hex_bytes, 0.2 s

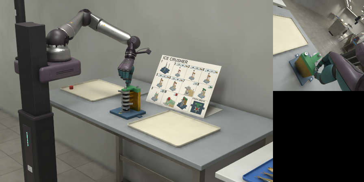R -46 651 2242, -1 100 0, -38 0 -92, 3, tips 15 34 124, 16 60 126, 6 45 63, -10 43 56, -22 42 51. Base. Camera 813, 0 30 95, 100 0 0

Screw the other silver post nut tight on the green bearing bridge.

80E802807800800800E237FA7B98027F984F7F88017F682A8027E38357FB7F3827800800800
